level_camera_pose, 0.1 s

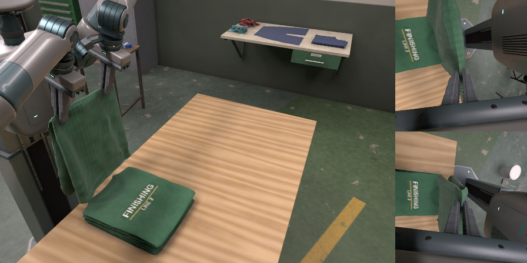R -390 443 711, -28 95 14, -85 -31 42, 8. L -307 443 881, -28 95 14, -85 -31 42, 8. Base. Camera 872, 1 57 82, 100 -1 0
R403611428472595514415469542008 L423611470472595514415469542008 B500500500

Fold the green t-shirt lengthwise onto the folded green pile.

R402611427473595514415469542005 L423611470472595514415469542005
